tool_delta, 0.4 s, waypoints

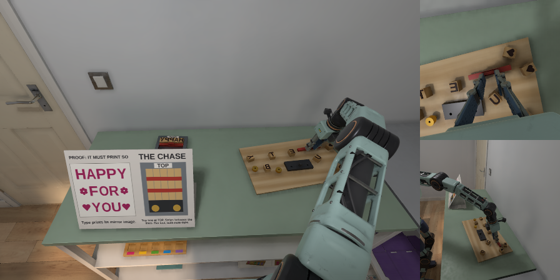R 491 722 679, -6 97 25, 98 1 21, 27. Base. Camera 1567, 0 71 71, 100 0 0

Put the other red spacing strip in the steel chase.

R507498476500500500494
